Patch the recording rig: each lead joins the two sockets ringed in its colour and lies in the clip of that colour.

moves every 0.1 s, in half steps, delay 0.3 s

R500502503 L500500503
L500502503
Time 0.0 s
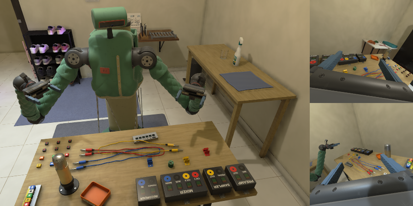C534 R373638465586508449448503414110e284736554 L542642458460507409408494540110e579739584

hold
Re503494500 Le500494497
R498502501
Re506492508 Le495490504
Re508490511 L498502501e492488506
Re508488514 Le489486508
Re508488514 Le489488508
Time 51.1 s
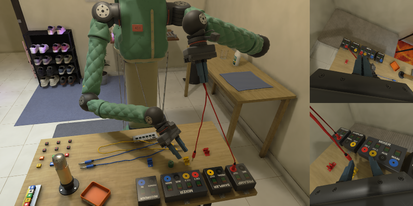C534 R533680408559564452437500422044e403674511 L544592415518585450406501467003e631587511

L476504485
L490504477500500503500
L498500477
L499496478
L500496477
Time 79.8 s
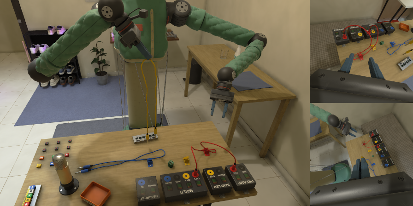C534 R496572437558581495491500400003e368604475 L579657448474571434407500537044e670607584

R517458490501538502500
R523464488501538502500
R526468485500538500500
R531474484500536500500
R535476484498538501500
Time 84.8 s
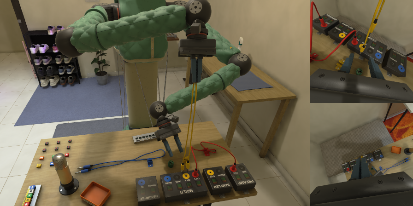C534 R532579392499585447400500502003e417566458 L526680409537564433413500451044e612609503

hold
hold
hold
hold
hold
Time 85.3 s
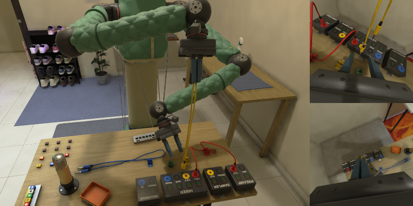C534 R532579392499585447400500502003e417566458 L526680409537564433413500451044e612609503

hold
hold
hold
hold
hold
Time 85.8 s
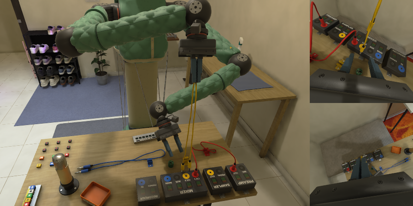C534 R532579392499585447400500502003e417566458 L526680409537564433413500451044e612609503

hold
hold
hold
hold
hold
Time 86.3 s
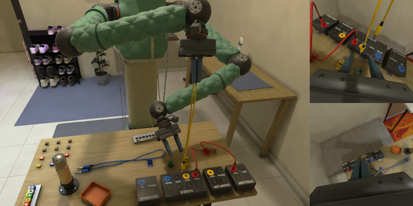C534 R532579392499585447400500502003e417566458 L526680409537564433413500451044e612609503

hold
hold
hold
hold
hold
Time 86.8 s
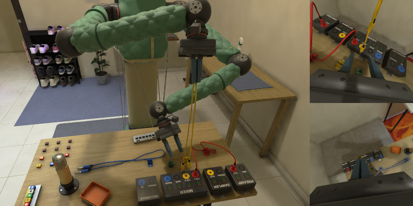C534 R532579392499585447400500502003e417566458 L526680409537564433413500451044e612609503

hold
hold
hold
hold
hold
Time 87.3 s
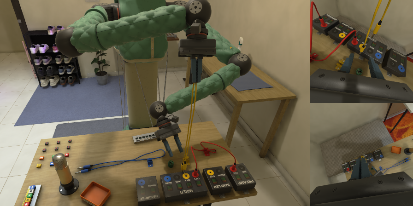C534 R532579392499585447400500502003e417566458 L526680409537564433413500451044e612609503

hold
hold
hold
hold
hold
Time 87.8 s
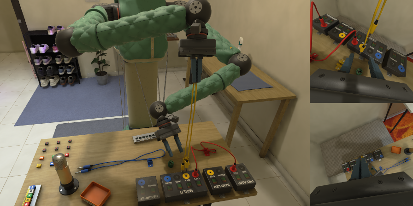C534 R532579392499585447400500502003e417566458 L526680409537564433413500451044e612609503

hold
hold
hold
hold
hold
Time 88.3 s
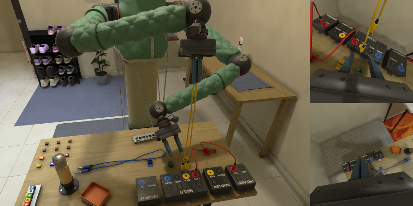C534 R532579392499585447400500502003e417566458 L526680409537564433413500451044e612609503

hold
hold
hold
hold
hold
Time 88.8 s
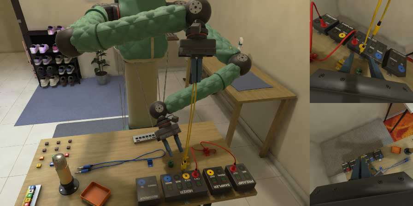C534 R532579392499585447400500502003e417566458 L526680409537564433413500451044e612609503

hold
hold
hold
hold
hold
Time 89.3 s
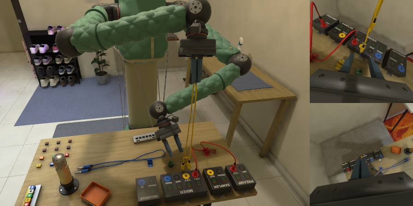C534 R532579392499585447400500502003e417566458 L526680409537564433413500451044e612609503

hold
hold
hold
L509516478498500494493e478476477
L520530457496500488492e461456462
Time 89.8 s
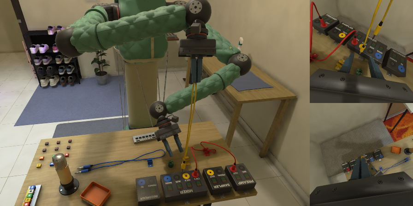C534 R532579392499585447400500502003e417566458 L526680409537564433413500451044e612609503

L522528453497500490500e464470469
L515522464498500494500e476496485
L517516470e481508492
L515512474
L509508486
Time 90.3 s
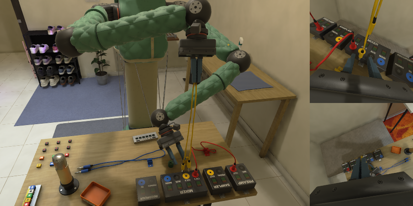C534 R532579392499585447400500502003e417566458 L531686399542560432413505451036e607603498

hold
hold
L497500502500500500464
hold
L498500501
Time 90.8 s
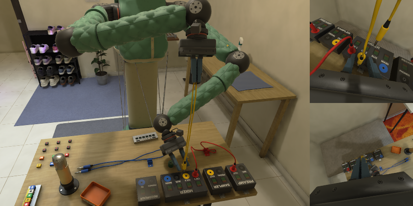C534 R532579393499585447400500502003e416566458 L533687396542560431413505451036e607604498

hold
R498500501 L498496501
R502498496 L500478503497500502500
R504494492 L501462502494502505500
R506492491 L506462491
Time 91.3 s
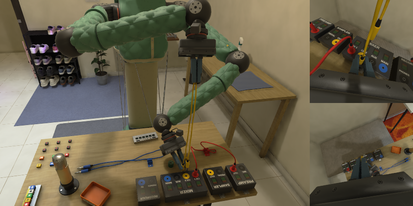C534 R532579392499585447400500502003e417566458 L533687396541560431413505451013e607604498

R507494490 L512474479497500502500
R507494490 L513492470
R504494489 L510506470498500501500e483502490
R501496494 L504508482
hold
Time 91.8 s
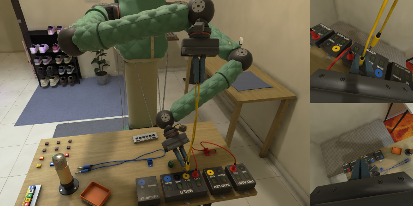C534 R534577389499585447400500502003e420564458 L535680391539559429413501452013e609601498

hold
hold
L498500501
hold
hold
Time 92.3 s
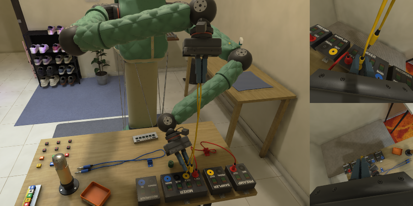C534 R535577388499585447400500502003e420564458 L536681389539559429412500452013e609601498

hold
hold
hold
hold
hold
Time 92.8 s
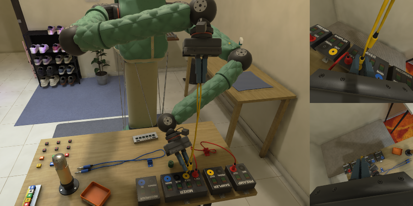C534 R535577388499585447400500502003e420564458 L536681389539559429412500452013e609601498

hold
hold
hold
R497508502 L498508504499500498500e483502490
R497518502 L498516504495500496500e478498487
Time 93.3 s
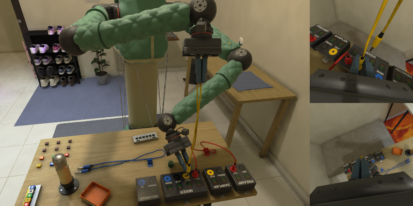C534 R535577388499585447400500502003e420564458 L536681389539559429412500452013e609601498

R497522502 L497518502e478496487
R497520502 L498516501e478496487
L498510501e483498490
R498504504
hold
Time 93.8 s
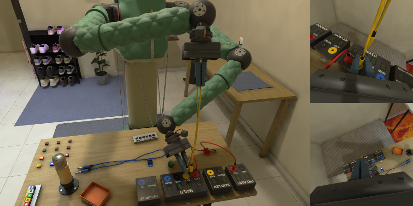C534 R535581388499585447400500502003e420566458 L536685389540556428412500452013e606599496

hold
hold
hold
R497498502
hold
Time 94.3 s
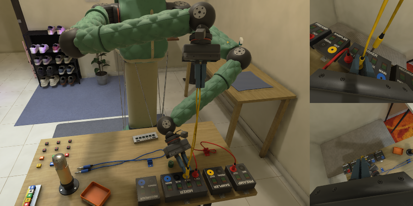C534 R535581388499585447400500502003e420566458 L536685389540557428412500452013e606598496

hold
hold
hold
hold
R497506502 L498514501
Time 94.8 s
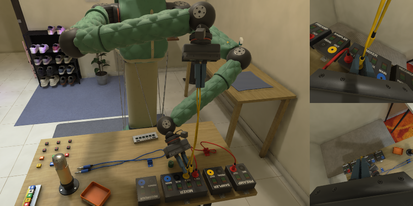C534 R535581388499585447400500502003e420566458 L536685389540557428412500452013e606598496

R497514502 L497526502
R497518502 L497530502e476516491
R498518501 L498532501e472506486
R498518501 L498538501e472504486
R497518500 L498540501e473506488
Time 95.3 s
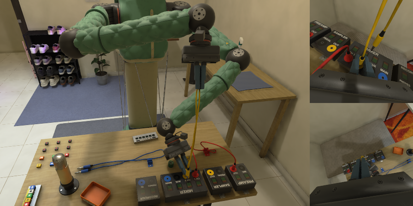C534 R535583388499585447400500502003e419568458 L536688389541556427413501452013e605600495

L498530501
L498528501
L500518503
L500508503
L498504501
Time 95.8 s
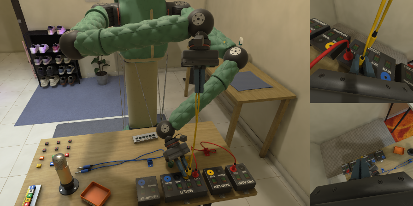C534 R535586388499585447400500502003e419569458 L536691389541554427413500451013e602598494

hold
R498496507 L497504502
hold
hold
hold
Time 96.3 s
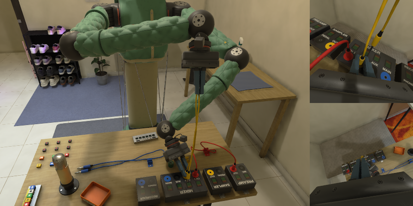C534 R535587388499585447400500502003e419569458 L536691389540556427412500452013e603597494

hold
hold
hold
hold
hold
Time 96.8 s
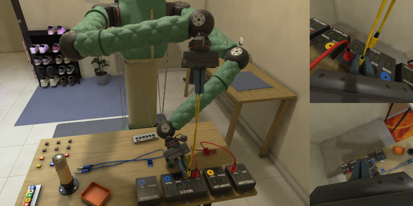C534 R535586388499585447400500502003e419569458 L536691389540556427412500452013e603597494

hold
hold
hold
hold
hold
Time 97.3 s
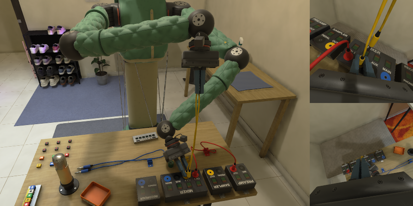C534 R535586388499585447400500502003e419569458 L536691389540556427412500452013e603597494

hold
hold
hold
hold
hold
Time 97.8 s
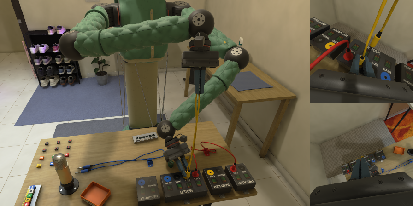C534 R535586388499585447400500502003e419569458 L536691389540556427412500452013e603597494

hold
hold
hold
hold
hold
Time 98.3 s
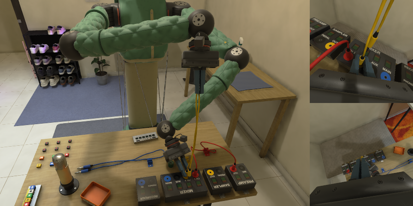C534 R535587388499585447400500502003e419569458 L536691389540556427412500452013e603597494

hold
hold
hold
hold
hold
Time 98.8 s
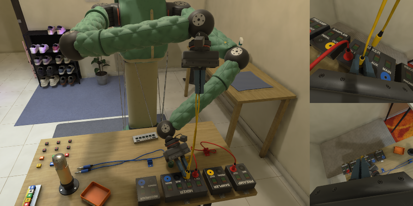C534 R535587388499585447400500502003e419569458 L536691389540556427412500452013e603597494

hold
hold
hold
hold
hold
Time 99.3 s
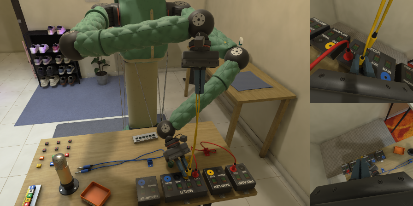C534 R535587388499585447400500502003e419569458 L536691389540556427412500452013e603597494

hold
hold
hold
hold
hold
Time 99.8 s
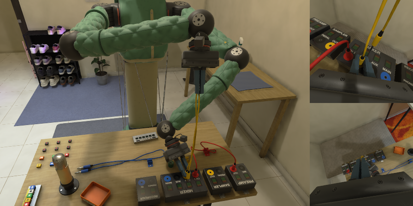C534 R535587388499585447400500502003e419569458 L536691389540556427412500452013e603597494

hold
hold
hold
hold
hold
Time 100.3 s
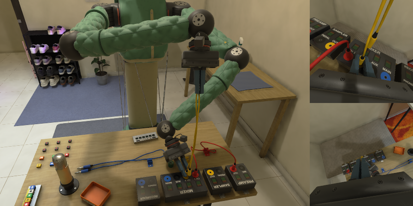C534 R535587388499585447400500502003e419569458 L536691389540556427412500452013e603597494

hold
hold
hold
hold
hold
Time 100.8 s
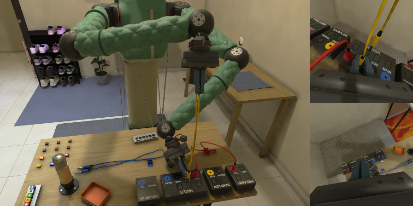C534 R535587388499585447400500502003e419569458 L536691389540556427412500452013e603597494

hold
hold
hold
hold
hold
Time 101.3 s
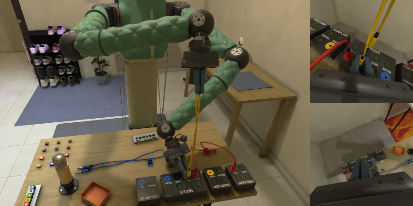C534 R535587388499585447400500502003e419569458 L536691389540556427412500452013e603597494

hold
hold
hold
hold
hold
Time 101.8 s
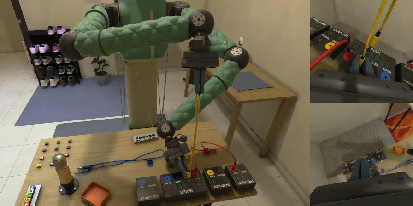C534 R535587388499585447400500502003e419569458 L536691389540556427412500452013e603597494

hold
hold
hold
hold
hold
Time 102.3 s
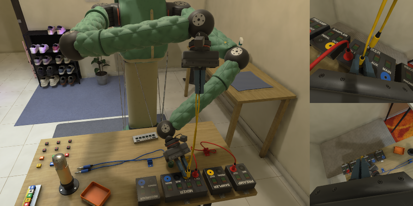C534 R535587388499585447400500502003e419569458 L536691389540556427412500452013e603597494

hold
hold
hold
hold
hold
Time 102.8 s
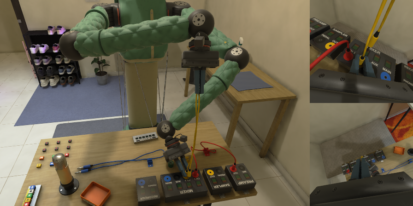C534 R535587388499585447400500502003e419569458 L536691389540556427412500452013e603597494

hold
hold
hold
hold
hold
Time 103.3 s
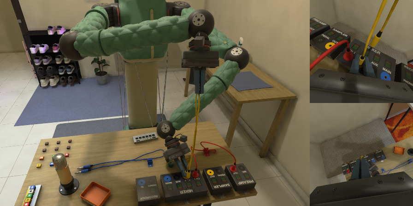C534 R535587388499585447400500502003e419569458 L536691389540556427412500452013e603597494

hold
hold
hold
hold
hold
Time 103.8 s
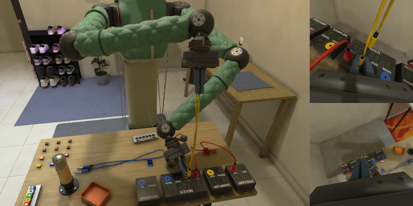C534 R535587388499585447400500502003e419569458 L536691389540556427412500452013e603597494

hold
hold
hold
hold
hold
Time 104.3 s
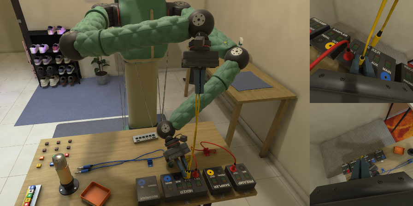C534 R535587388499585447400500502003e419569458 L536691389540556427412500452013e603597494

hold
hold
hold
hold
hold
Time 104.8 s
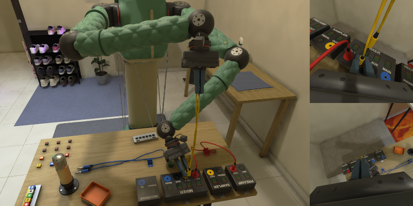C534 R535587388499585447400500502003e419569458 L536691389540556427412500452013e603597494

hold
hold
hold
hold
L497504502503500500510
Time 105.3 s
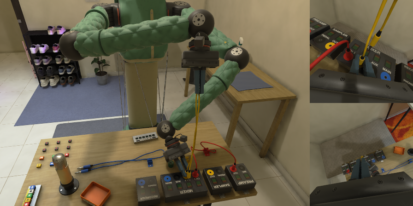C534 R535587388499585447400500502003e419569458 L536691389540556427412500452013e603597494

R500500503 L495500506
R514502505 L485488524
R530502507 L474474545501500502510e500488497
R540500510 L473458548500504500500
R542502509 L477448542500510500503
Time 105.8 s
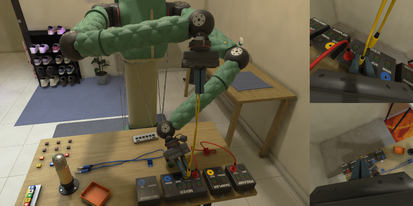C534 R536587388499585447400500502003e421569458 L535690391540556428412501452023e603597494

R540504510 L481438532503518500500
R540504513 L487426522503526500503e540446513
R540504527 L495428524503528500500e547444520
R542506539 L504432529504530502500e557446530
R539508546 L520444537504532502500e568446541
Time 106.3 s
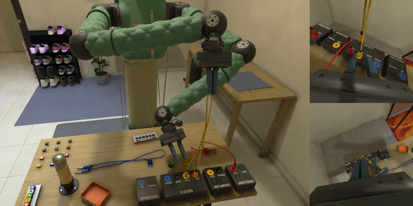C534 R549588391499585447400500502003e431568458 L530673401528557423406501466030e612586497

R534508549 L536456545503532500500
R531508552 L547474550503530500500
R528508551 L552482549503528500500e576474565
R519516548 L558488544503528500500e569472566
R508522544 L559490538504530499500
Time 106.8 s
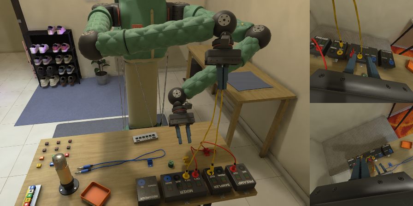C534 R559589402499585447400500502003e439569459 L537661411507560420400500491030e632573510

R498520537e513512500 L560492523504528499500e564498572
R494514529e506516501 L562498509503526500500e558524574
R495508524 L558502494503524500500e546530561
R496508521 L557502482502524499500e531518544
R496514505 L545508474502524499500e513494518
